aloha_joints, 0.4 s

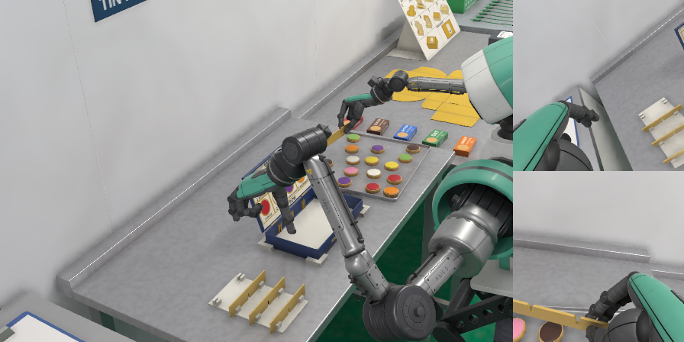R joints 65 70 -59 85 -95 40 -147, 623 -372 102, 20 46 -86, 96 -25 8, 0, tips 15 39 124, 24 51 125, 6 53 125, -10 43 56, -22 42 51. L joints 31 75 26 109 81 -107 13, 392 450 335, 0 0 -100, -100 0 0, 96, tips 15 12 123, 23 -106 124, 6 -106 125, -10 -40 70, -21 -38 65. Torso joints 254. Base. Camera -230 1365 1089, 49 -71 -50, -84 -53 -7
[0.544, 1.316, 0.456, 1.907, 1.405, -1.869, 0.226, 1.00, 0.015, 0.012, 0.123, 0.023, -0.106, 0.124, 0.006, -0.106, 0.125, -0.010, -0.040, 0.070, -0.021, -0.038, 0.065, 1.127, 1.226, -1.026, 1.481, -1.650, 0.695, -2.570, 0.00, 0.015, 0.039, 0.124, 0.024, 0.051, 0.125, 0.006, 0.053, 0.125, -0.010, 0.043, 0.056, -0.022, 0.042, 0.051, 0.254, 0.000, 0.000, 0.000]

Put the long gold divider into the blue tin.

[0.478, 1.327, 0.464, 1.975, 1.426, -1.815, 0.302, 0.84, 0.015, 0.001, 0.124, 0.024, -0.090, 0.126, 0.006, -0.094, 0.125, -0.010, -0.041, 0.066, -0.021, -0.039, 0.060, 1.096, 1.307, -1.021, 1.577, -1.603, 0.684, -2.574, 0.00, 0.018, 0.054, 0.119, 0.022, 0.042, 0.122, 0.005, 0.047, 0.121, -0.010, 0.044, 0.056, -0.021, 0.041, 0.051, 0.254, 0.000, 0.000, 0.000]
